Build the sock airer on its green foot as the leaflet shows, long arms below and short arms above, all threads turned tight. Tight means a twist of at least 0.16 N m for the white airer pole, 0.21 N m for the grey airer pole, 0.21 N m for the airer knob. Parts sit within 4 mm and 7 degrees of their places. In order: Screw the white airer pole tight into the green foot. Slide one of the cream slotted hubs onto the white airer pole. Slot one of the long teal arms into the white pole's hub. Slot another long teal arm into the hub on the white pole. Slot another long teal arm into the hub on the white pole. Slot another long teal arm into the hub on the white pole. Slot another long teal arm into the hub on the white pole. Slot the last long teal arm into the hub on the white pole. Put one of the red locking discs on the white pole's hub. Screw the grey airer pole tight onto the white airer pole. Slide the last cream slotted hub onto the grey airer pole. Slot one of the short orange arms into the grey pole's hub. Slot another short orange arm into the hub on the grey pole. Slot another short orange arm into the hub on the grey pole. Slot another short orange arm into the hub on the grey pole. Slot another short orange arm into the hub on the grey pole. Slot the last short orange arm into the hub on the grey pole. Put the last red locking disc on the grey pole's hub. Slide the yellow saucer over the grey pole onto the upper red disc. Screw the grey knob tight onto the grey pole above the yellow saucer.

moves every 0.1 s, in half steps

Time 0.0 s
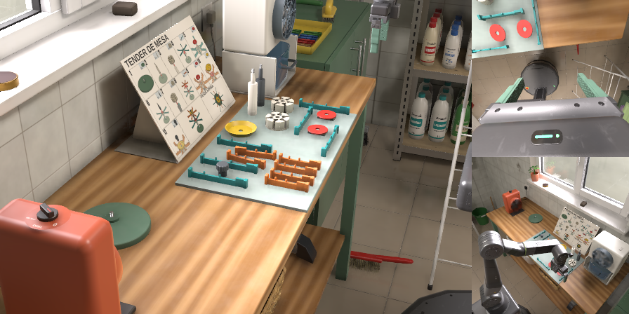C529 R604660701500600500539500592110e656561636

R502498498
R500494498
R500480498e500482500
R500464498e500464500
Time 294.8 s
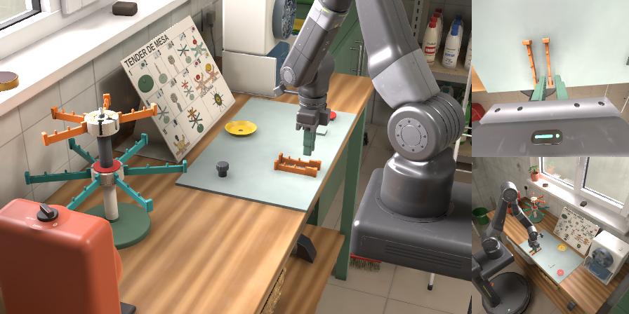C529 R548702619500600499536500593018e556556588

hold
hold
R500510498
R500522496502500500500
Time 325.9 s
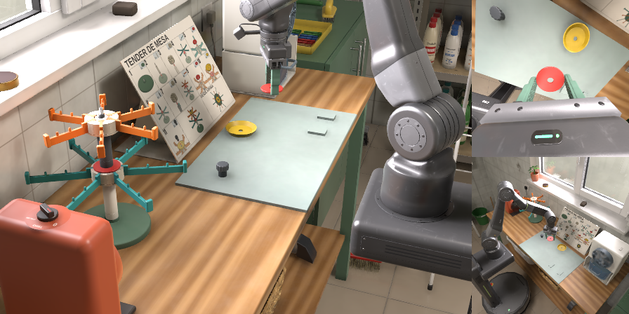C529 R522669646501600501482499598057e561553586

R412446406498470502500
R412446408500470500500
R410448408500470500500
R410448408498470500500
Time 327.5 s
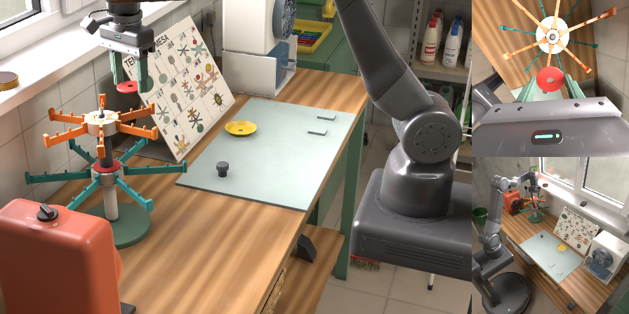C529 R444636566501600500419501558057e535560550

R432502428500486502500
R446504444500490502500
R466506464498494502500
R480506480
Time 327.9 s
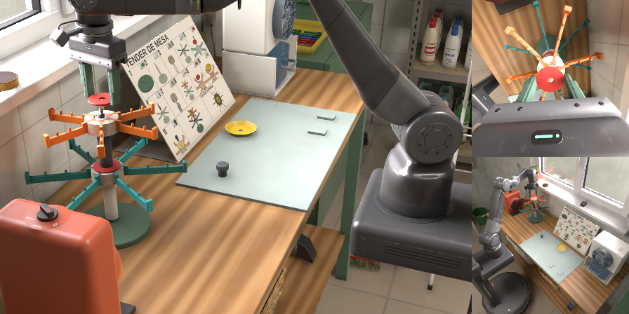C529 R433638555500600500415500553057e525568544

R492502492500498500500
hold
hold
hold
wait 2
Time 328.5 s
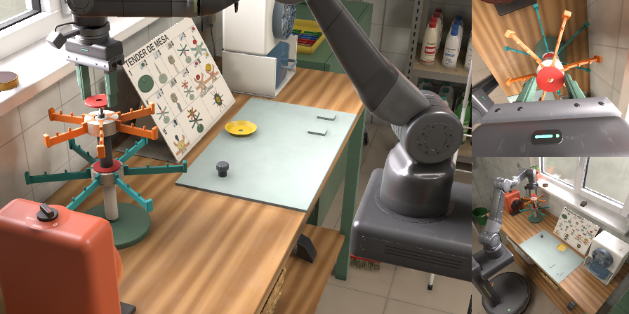C529 R432638554500600500415500552057e524569544

R506498504
hold
hold
hold
R502500502
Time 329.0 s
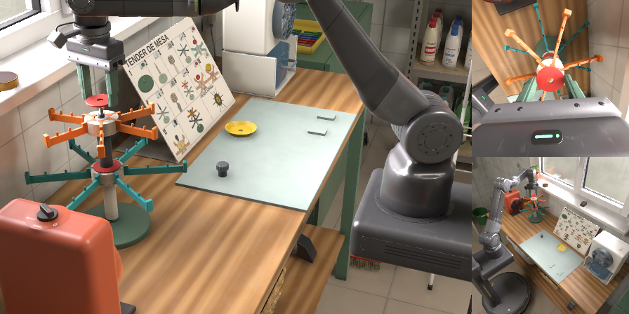C529 R432638554501600500415500552057e524569544

R502504502
R504508502
R504508502
R502508500
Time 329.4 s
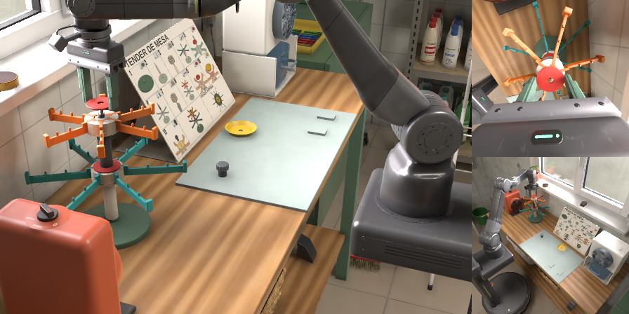C529 R432640555501600500415500552057e524569544

R502508500
R504508500
R504508502
R502508502
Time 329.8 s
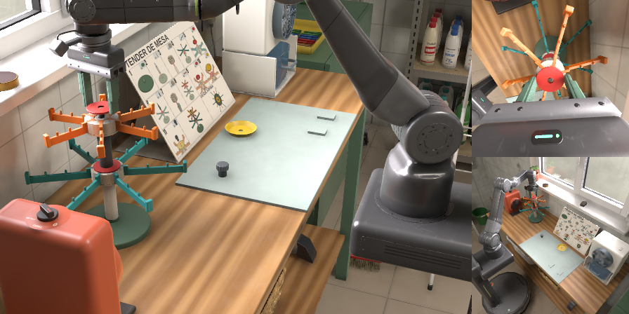C529 R432642554501600500415500552057e524569544

R502508502
R504508500
R504508500500500502500
R502506502
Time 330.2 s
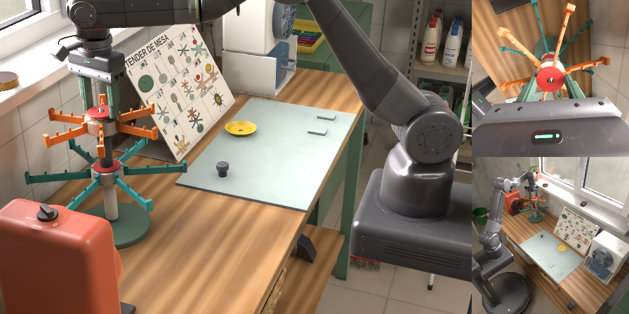C529 R432644554500600500415500552057e523569544

R502506502
R502508502
R504508500
R504508502
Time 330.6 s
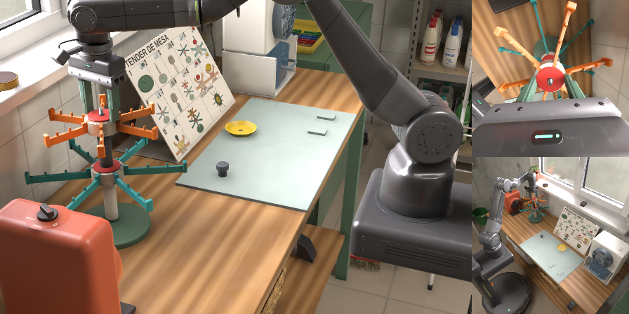C529 R432646554500600500415500552057e523570544

hold
hold
R502500502500500500513
hold
hold
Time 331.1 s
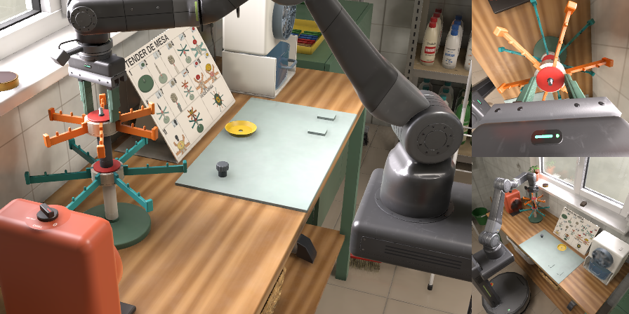C529 R432646554500600500415500552057e523570544

hold
hold
R504500500
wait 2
R504494500
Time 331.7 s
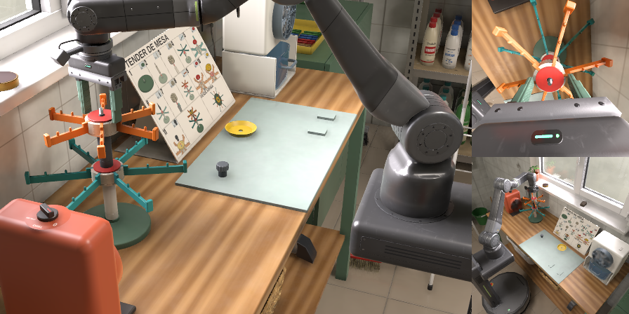C529 R432646555500600500415500552070e523570544

R504486502
R506476504
R508472510500502500500
R518476526500506500500
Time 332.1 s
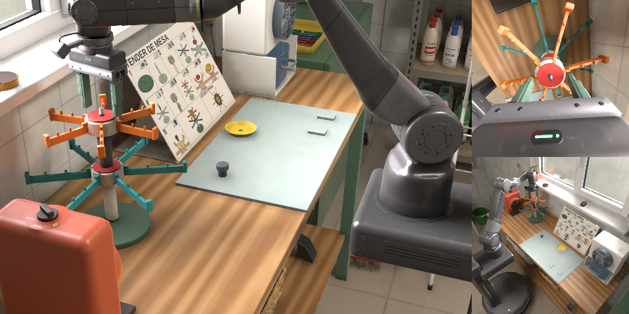C529 R433643555500600500415500552070e524569544

R530482544500508500534
R544488566500510500500
R554494582500514500500
R562498596500518500500
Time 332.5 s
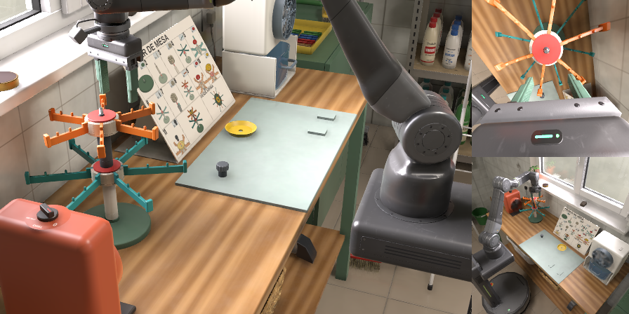C529 R441640569500600500419500559070e531563550

R566498602500520500500
R568500604500520500500
R570504604500522500500
R568518604500522500500
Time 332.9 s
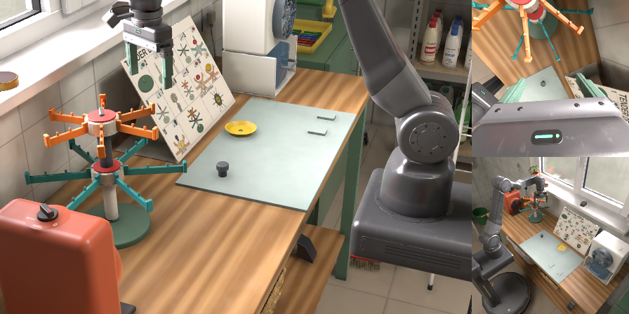C529 R455641591500600500430500571104e539557559

R568536604500522500500
R568558604502524500500
R568572604502524500500
R568580602500524498500
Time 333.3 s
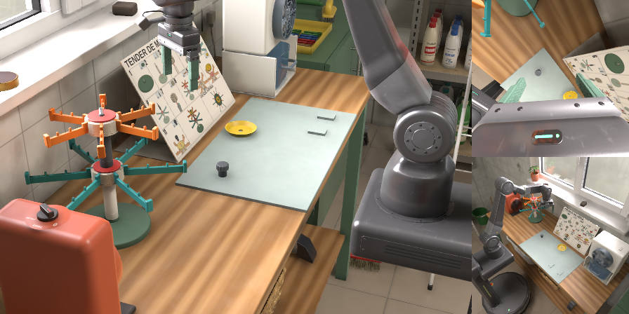C529 R470653614499600500443500582104e543557569

R568582602500524500500
R568582602502524500500
R568580602502526500500
R566582602502526500500
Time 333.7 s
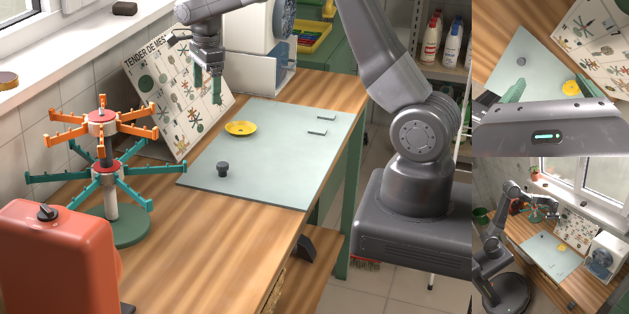C529 R484671637500600499460500592104e541562583

R566582602502524500500
R566582600500522500500
R562580594500522500500
R552576580502520500500
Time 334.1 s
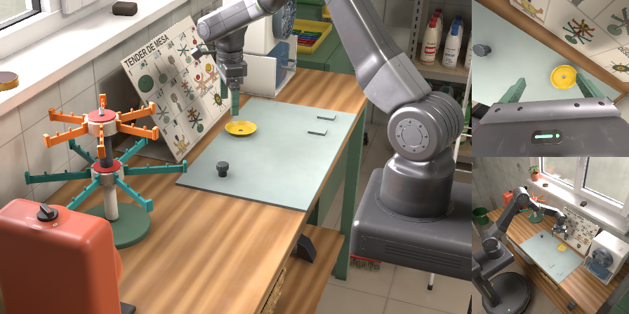C529 R498690659500600499477501597104e540572600

R542570562502514500500
R528552540502508500500
R516534522502506500500
R508514510
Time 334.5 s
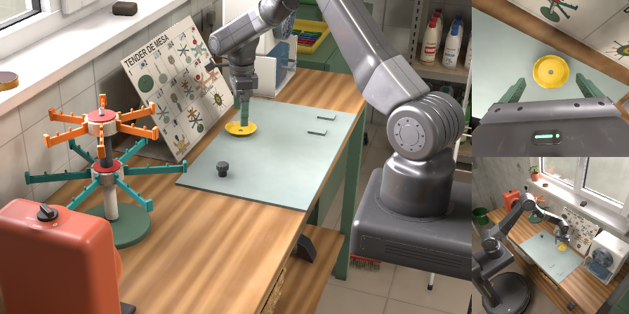C529 R505702669500600500485500599104e539580610

R502502502
hold
hold
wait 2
R500498494
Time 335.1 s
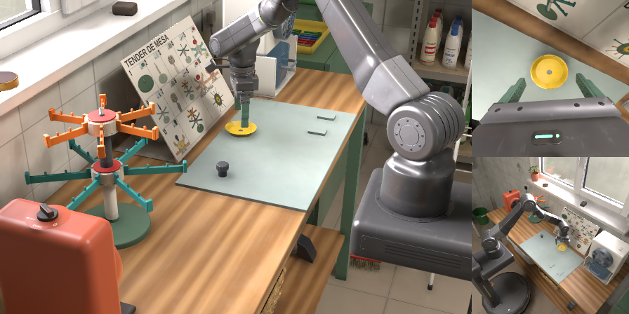C529 R505702670500600500485500599104e539581610

R498498492
hold
hold
hold
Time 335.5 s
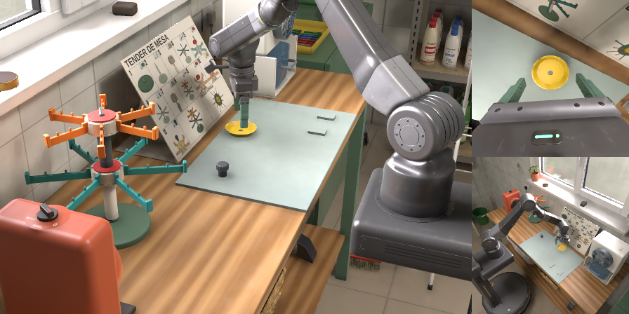C529 R505702669500600500485500599104e539580610

R502508498
R502520498
R502530498
R502534498
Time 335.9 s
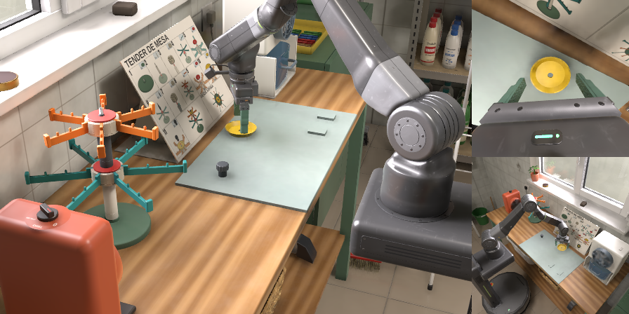C529 R505708669500600500485500599104e538583611

R502530498
R502522498
R500512498
R500504498
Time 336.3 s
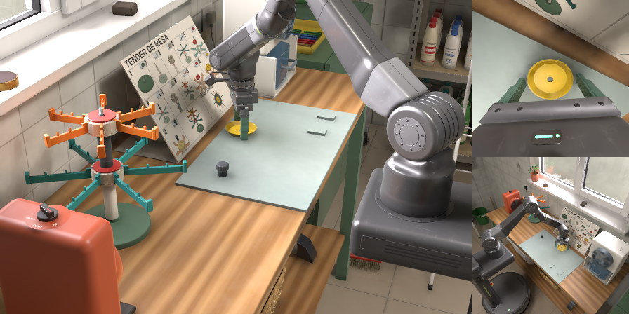C529 R505712669500600500485500599104e536586613

hold
R502498496500500500460
R502498498500500500460
R500498498500500500460
hold
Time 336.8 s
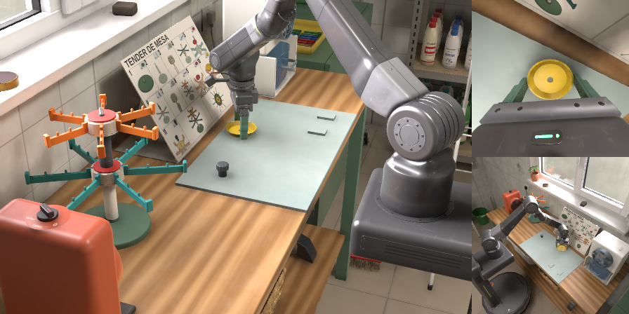C529 R505712669500600500485500599089e536586613

R500498498500500500460
R502498498500500500490
R502498498500500500490
R502498498500500500490
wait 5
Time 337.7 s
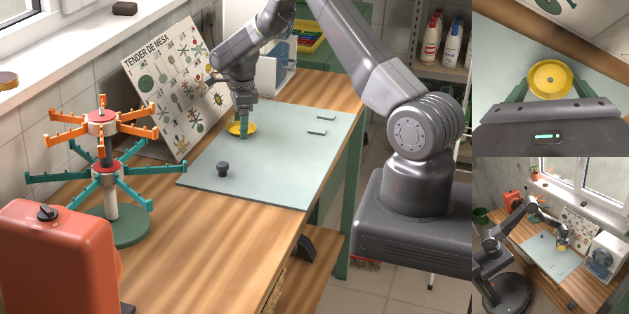C529 R505712669500600500485500599088e536586613

R500486496
R500470496
R496446490
R492430482500496500500
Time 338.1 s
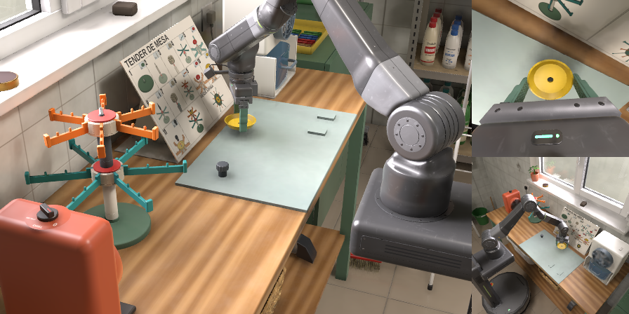C529 R504704668500600500485500599088e538582611

R480418466500492500500
R470412448500490500500
R456410428500484500500
R448410412500480500500
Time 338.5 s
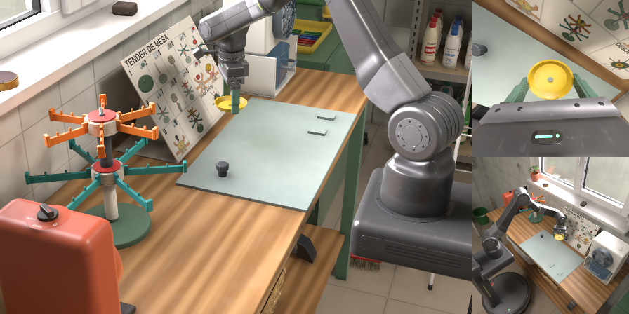C529 R496685656500600500475500597088e540571599

R442412402500478498500
R438412398500476500500
R436412396500476500500
R436412396498476500500
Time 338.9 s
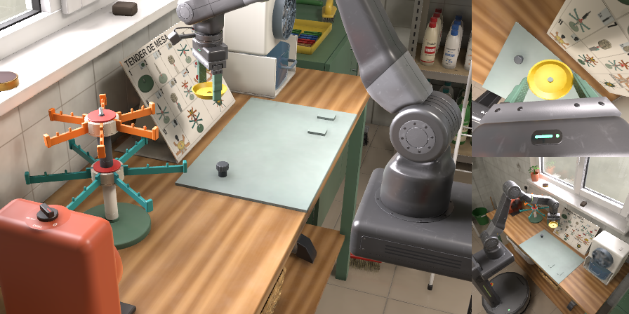C529 R483666634500600501458499591088e542561582

R436412398498476500500
R436412398498476500500
R436414396500476500500
R436418398500476500500
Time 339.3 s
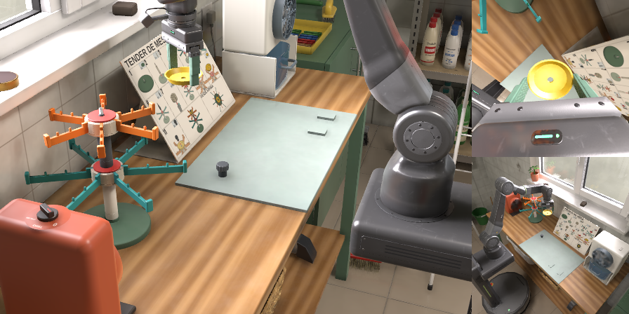C529 R468647611500600501442500582088e544556569

R436432398498476500500
R436448398498476502500
R438464398500478502500
R438474398500478500500
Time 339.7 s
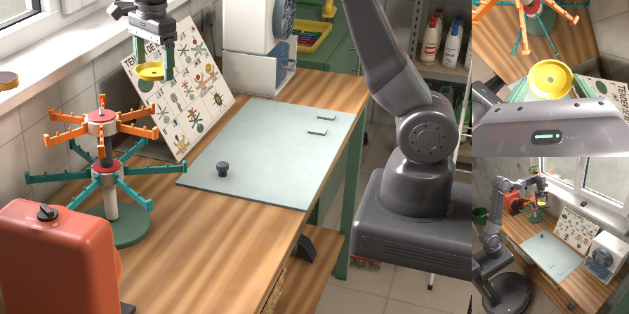C529 R454637589500600501429500570088e540557559

R436484398498480500500
R436490398498480500500
R440494402500480500500
R444496408500482502500
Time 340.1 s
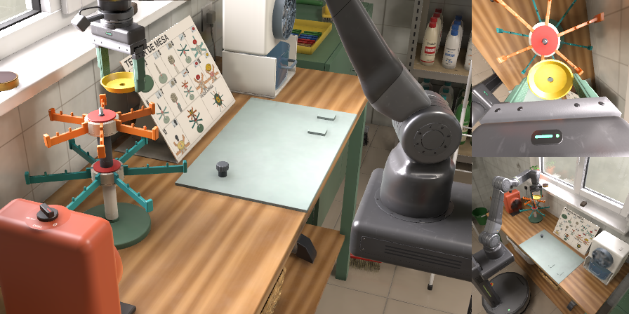C529 R440635567501600501419500558088e531563550

R454502422498486502500
R464506440498490502500
R476508460500494500500
R488506476500496500500
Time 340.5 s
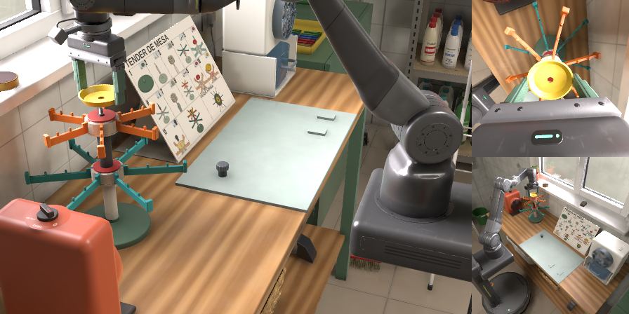C529 R432637555501600501415500553088e525568544

R496504490
hold
hold
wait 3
R506498506
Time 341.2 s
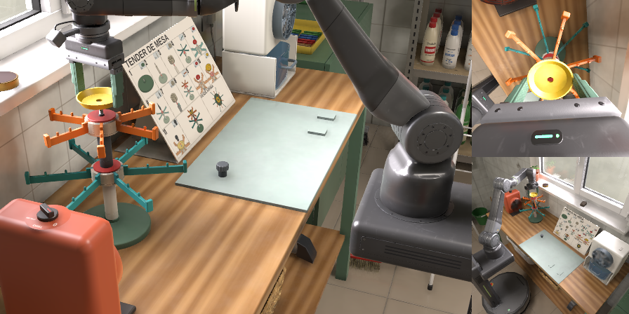C529 R432637554500600500415500552088e524569544

hold
hold
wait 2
R502504502
R502508500
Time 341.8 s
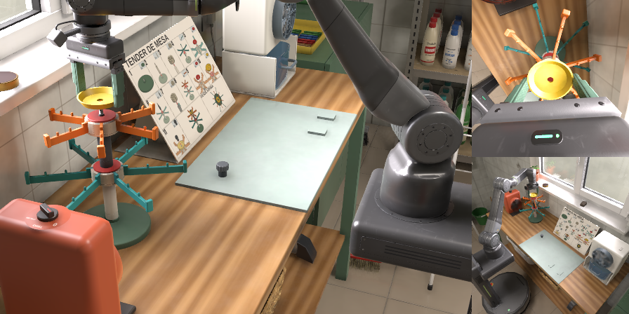C529 R432638555500600500415500552088e524569544

R504508500
R504508500
R502508502
R502508502
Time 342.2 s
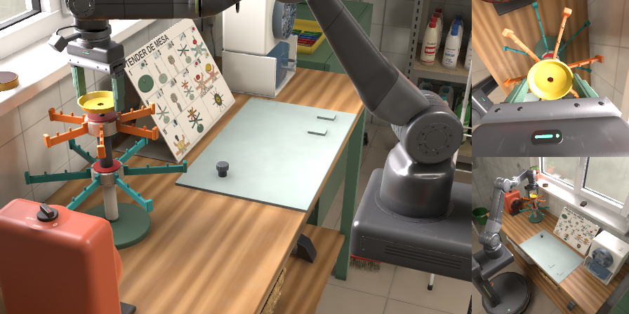C529 R432640554500600500415500552088e524569544

R504508502
R504508500
R502506500
R502508500
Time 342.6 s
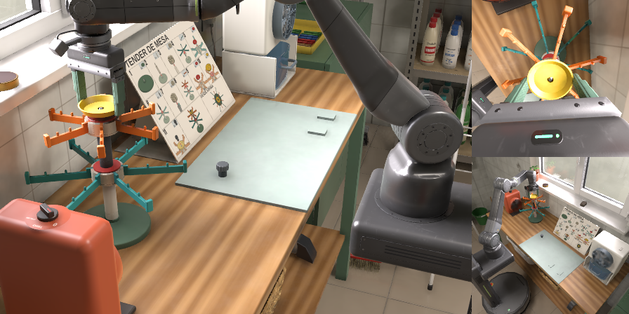C529 R432642554500600500415500552088e523569544

R504508502
R504508502
R502508502
R502506500
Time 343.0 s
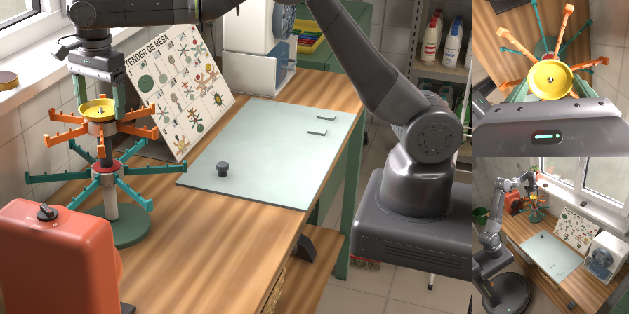C529 R432644554500600500415500552088e523569544

R504502500
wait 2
R502500502
hold
R502500502500500500514
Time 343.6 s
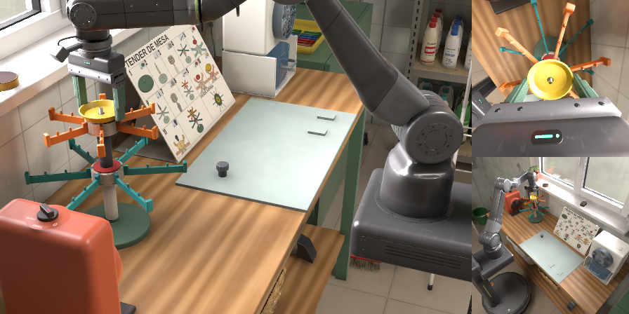C529 R432645554500600500415500552088e523570544

hold
hold
hold
hold
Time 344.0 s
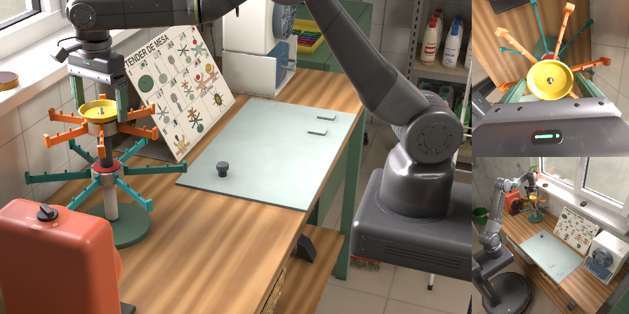C529 R432645555500600500415500552102e523570544

hold
R504486500
R504476502500498500500
R510466506500494500500
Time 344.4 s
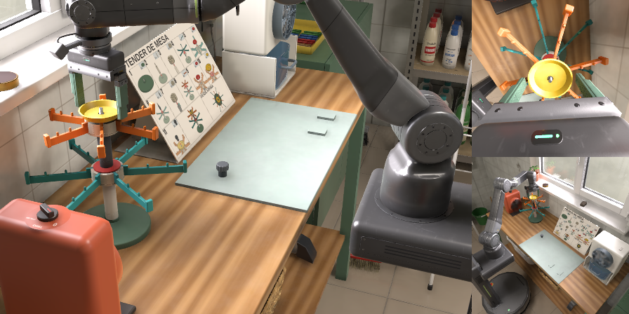C529 R432643554500600500414500552102e523569544

R518464514500490500460
R534468528500480500460
R550478544500468500460
R570488562500456500500
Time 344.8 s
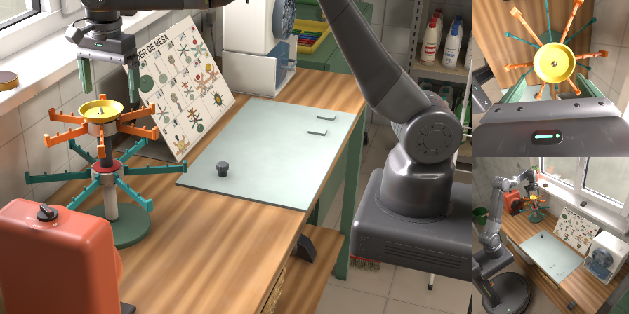C529 R439637560500600500408500538102e530564547

R584496574500446500500
R594498582500442500465
R598502586500440500500
R598508586500440500500
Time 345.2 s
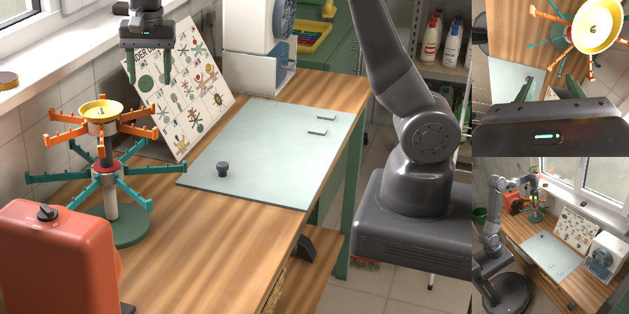C529 R458637577500600500400500496062e545554553

R598516584500442500500
R598528584502442500500
R596542584502444498500
R588564576502450498500
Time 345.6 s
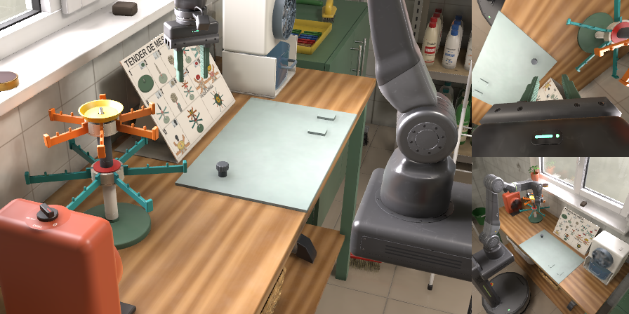C529 R479643596500600500411500454047e556549559

R576584566500458500500
R558594550500468500500
R542598534502478500500
R524598518502488500500
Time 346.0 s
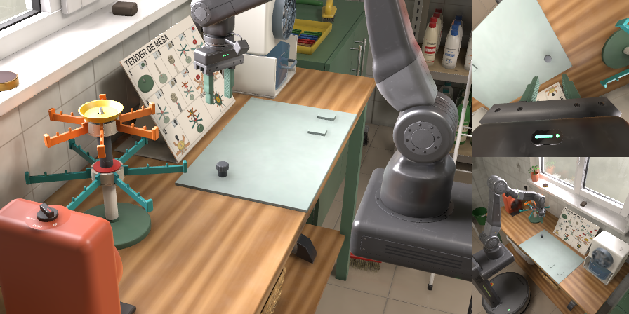C529 R492663608500600499425499433047e554550566

R510598506
R502598500
R502598500
R502594498
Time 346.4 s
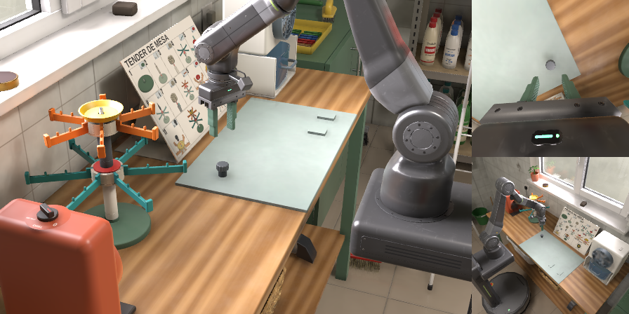C529 R493685609500600500427500432047e542558571

R502586498
R502564498
R502540500
R502516500
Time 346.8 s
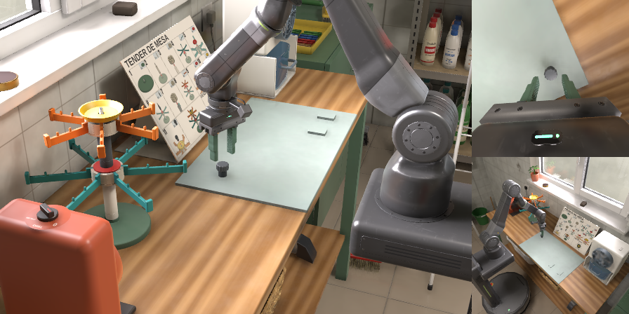C529 R493700609500600500427500432047e533565575

R502504498
hold
R500498500500498500500
hold
